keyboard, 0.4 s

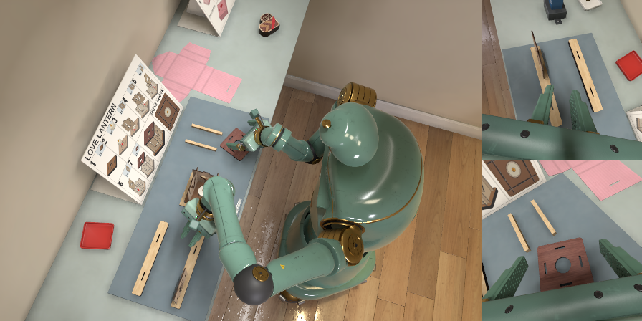R 63 1414 780, -54 72 44, 63 0 77, 110. L -96 1314 367, -42 81 -41, -70 -1 71, 26. Camera 2299, 4 90 43, 100 -4 0

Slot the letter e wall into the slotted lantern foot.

L> a18 f25 s86 q22
